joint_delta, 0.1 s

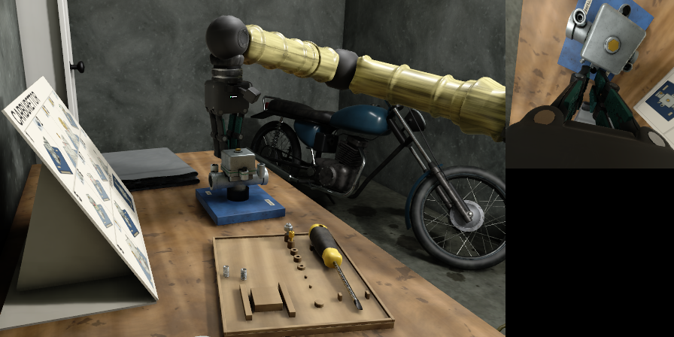R joints 104 54 90 104 100 99 -66, 727 -280 927, 1 1 -100, 90 45 1, 12. Torso joints 448. Camera 746 655 1164, -8 -96 -28, -100 8 1

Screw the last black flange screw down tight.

R503498496497501500461488
